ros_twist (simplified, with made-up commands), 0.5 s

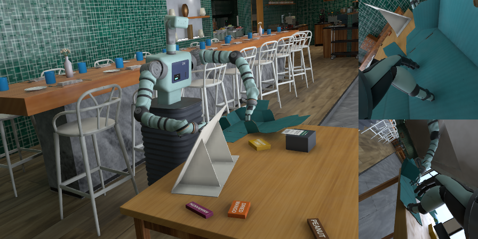R 464 -272 40, 35 52 -78, 4 82 57, 30, tips 13 18 105, 18 60 105, 4 60 105. L 546 45 14, 0 -1 -100, -28 96 -1, 77, tips 13 3 105, 18 -82 106, 3 -92 105. Base. Camera 1487 -1825 642, -60 76 -26, 80 60 -10

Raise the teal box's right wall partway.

right_twist: {linear: {x: 0.003, y: 0.081, z: -0.012}, angular: {x: 0.00, y: 0.01, z: 0.01}}
right_gripper: {position: 0.030}
right_thumb: {thumb_x: 0.000, thumb_y: 0.000, thumb_z: 0.000}
right_index: {index_x: 0.000, index_y: 0.000, index_z: 0.000}
right_middle: {middle_x: 0.000, middle_y: 0.000, middle_z: 0.000}
left_twist: {linear: {x: 0.000, y: 0.000, z: 0.000}, angular: {x: 0.00, y: 0.00, z: 0.00}}
left_gripper: {position: 0.043}
left_thumb: {thumb_x: 0.001, thumb_y: -0.008, thumb_z: -0.001}
left_index: {index_x: 0.000, index_y: 0.004, index_z: -0.001}
left_middle: {middle_x: 0.001, middle_y: 0.003, middle_z: -0.002}
cmd_vel: {linear: {x: 0.000, y: 0.000}, angular: {z: 0.000}}
